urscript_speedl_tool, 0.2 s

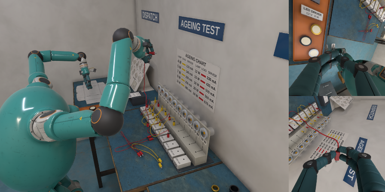R 15 238 904, 41 45 80, -6 -86 51, 5, tips 0 -10 144, 12 12 146, -12 12 147. L -426 593 1351, 24 86 -45, 41 -51 -75, 0, tips 0 5 144, 12 -3 146, -12 -3 146. Base. Camera 824, -2 45 89, 100 3 0

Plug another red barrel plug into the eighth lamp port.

speedl(in_tool([-0.032, 0.110, -0.054, -0.09, -0.03, -0.07]), a=5) # right
rq_move(255) # right
set_thumb([0.000, 0.000, 0.000]) # right
set_index([0.000, 0.000, 0.000]) # right
set_middle([0.000, 0.000, 0.000]) # right
speedl(in_tool([0.000, 0.000, 0.000, 0.00, 0.00, 0.00]), a=5) # left
rq_move(254) # left
set_thumb([0.000, 0.000, 0.000]) # left
set_index([0.000, 0.000, 0.000]) # left
set_middle([0.000, 0.000, 0.000]) # left
set_base([0.000, 0.000, 0.00])
